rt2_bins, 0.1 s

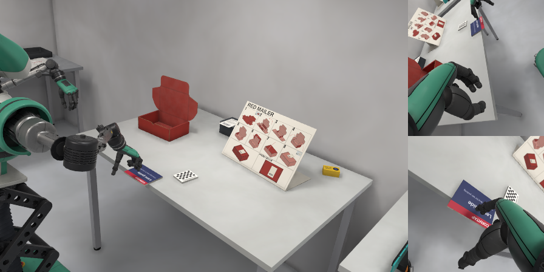R 401 -310 62, -14 2 -99, 98 -13 -14, 96, tips 15 -12 123, 24 105 124, 7 106 125, -10 40 66, -21 39 60. L 478 222 181, -1 0 -100, -18 98 0, 26, tips 15 -26 124, 24 -67 125, 6 -67 126, -10 -40 66, -21 -39 60. Base. Camera -465 -1369 858, 73 55 -42, 62 -78 6

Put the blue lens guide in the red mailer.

0 128 128 128 128 128 128 0 128 128 128 128 128 128 128 128 128 128 128 128 128 128 128 128 128 128 128 128 128 187 128 128 128 128 128 128 128 128 128 128 128 128 128 128 128 128 128 128
